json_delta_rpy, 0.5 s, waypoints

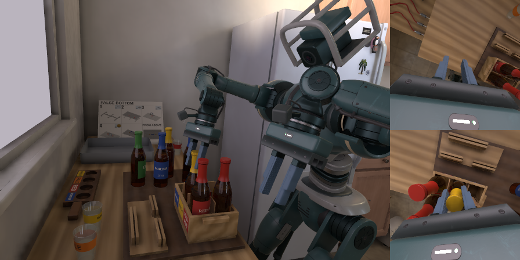R 461 -4 1014, 26 16 -95, 47 -88 -2, 30. L 404 329 1084, 34 5 -94, 20 -98 1, 30. Base. Camera 670 688 1291, -28 -93 -23, -96 27 6

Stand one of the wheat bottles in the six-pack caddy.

{"right": {"position": {"x": -0.2, "y": -0.3, "z": 0.2}, "grip": 0.37}, "left": {"position": {"x": -0.1, "y": 0.0, "z": 0.0}}, "base": {"forward": 0.0, "left": 0.2, "turn_left": 0.0}}
